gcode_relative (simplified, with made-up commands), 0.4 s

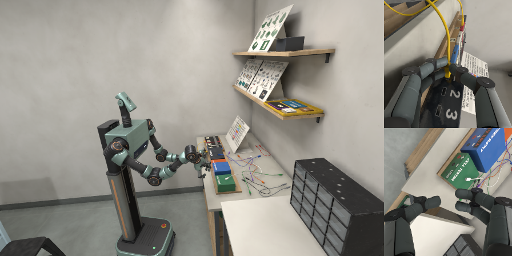R 644 -94 1030, 31 40 -86, 38 78 50, 21, tips 0 -19 129, 12 19 131, -12 19 131. L 518 503 868, 16 95 -26, 8 25 96, 3, tips 0 10 145, 12 -9 146, -12 -12 146. Base. Camera 869 -1226 1800, -24 90 -35, 97 23 -8

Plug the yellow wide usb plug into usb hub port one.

T1 G91 G1 X0.0 Y0.0 Z0.0 A0.0 B0.0 C0.0 S21.0
T2 G91 G1 X0.0 Y0.0 Z0.0 A0.0 B0.0 C0.0 S17.4
T2 M100 (thumb) 0.0 10.7 2.8
T2 M100 (index) 0.0 -8.6 1.9
T2 M100 (middle) 0.0 -6.6 1.6
